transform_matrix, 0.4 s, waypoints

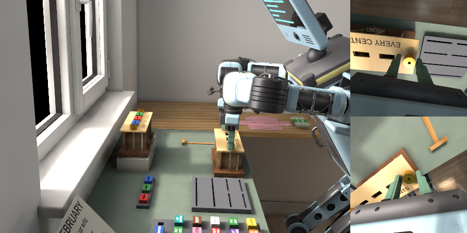R 431 -124 123, 0 0 -100, -38 -92 0, 36. L 430 101 123, 1 0 -100, 12 99 0, 36. Base. Camera 572 1526 634, 4 -96 -28, -100 -5 2
right matrix: 0.924 -0.384 -0.003 0.431 -0.384 -0.924 -0.004 -0.124 -0.001 0.005 -1.000 0.123; gripper: 0.036
left matrix: -0.993 0.119 0.007 0.430 0.119 0.993 0.000 0.101 -0.007 0.001 -1.000 0.123; gripper: 0.036
base: 0.000 0.000 0.000

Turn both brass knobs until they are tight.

right matrix: 0.900 0.436 0.001 0.431 0.436 -0.900 -0.007 -0.124 -0.002 0.006 -1.000 0.123
left matrix: -0.753 -0.658 0.004 0.430 -0.658 0.753 0.003 0.101 -0.005 0.000 -1.000 0.123
